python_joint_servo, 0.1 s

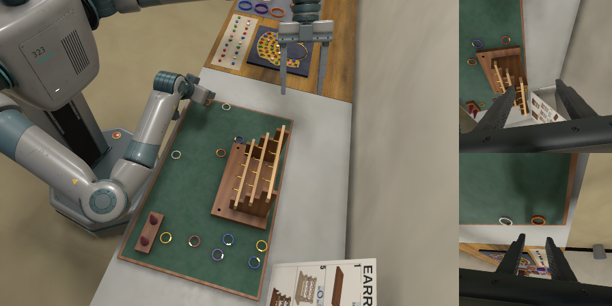R joints 70 9 -74 113 66 -65 13, 471 232 70, 4 71 -71, -100 6 0, 42. L joints 96 36 -67 73 96 -83 146, 782 195 281, 34 -46 -82, 92 34 20, 82. Torso joints 575. Base. Camera 826 -407 828, -19 50 -84, 89 45 7
right.servo_j([1.224, 0.152, -1.291, 1.975, 1.150, -1.132, 0.226])
right.gripper.move(0.042)
left.servo_j([1.683, 0.630, -1.166, 1.280, 1.673, -1.457, 2.548])
left.gripper.move(0.082)
torso.move(0.575)
base.move(0.000, 0.000, 0.000)

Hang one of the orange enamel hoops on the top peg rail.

right.servo_j([1.206, 0.159, -1.302, 1.974, 1.134, -1.120, 0.217])
